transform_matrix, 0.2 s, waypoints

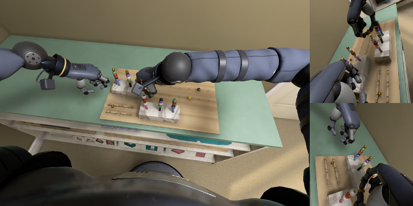R 409 87 175, -5 5 -100, 70 72 0, 1, tips 19 34 106, 21 56 108, 7 45 62, -10 43 56, -22 42 51. L 398 279 161, -5 -4 -100, -58 81 0, 11, tips 18 -29 106, 18 -65 108, 6 -43 74, -10 -41 66, -22 -39 60. Base. Head 8 60. Camera 116 10 609, 50 7 -86, 14 -99 0
right matrix: -0.714 0.698 -0.053 0.409 0.696 0.716 0.049 0.087 0.072 -0.002 -0.997 0.175; gripper: 0.001; thumb: 0.019 0.034 0.106; index: 0.021 0.056 0.108; middle: 0.007 0.045 0.062; ring: -0.010 0.043 0.056; little: -0.022 0.042 0.051
left matrix: -0.812 -0.582 -0.054 0.398 -0.580 0.813 -0.042 0.279 0.069 -0.003 -0.998 0.161; gripper: 0.011; thumb: 0.018 -0.029 0.106; index: 0.018 -0.065 0.108; middle: 0.006 -0.043 0.074; ring: -0.010 -0.041 0.066; little: -0.022 -0.039 0.060
base: 0.000 0.000 0.000
head: 0.143 1.044

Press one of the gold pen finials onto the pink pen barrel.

right matrix: -0.716 0.698 -0.030 0.410 0.698 0.716 0.013 0.088 0.031 -0.012 -0.999 0.174; gripper: 0.000; thumb: 0.021 0.045 0.101; index: 0.021 0.045 0.101; middle: 0.007 0.044 0.063; little: -0.021 0.041 0.052
left matrix: -0.812 -0.582 -0.054 0.399 -0.580 0.813 -0.042 0.279 0.069 -0.003 -0.998 0.161; thumb: 0.018 -0.029 0.107; index: 0.017 -0.065 0.108; ring: -0.010 -0.041 0.065; little: -0.021 -0.039 0.059
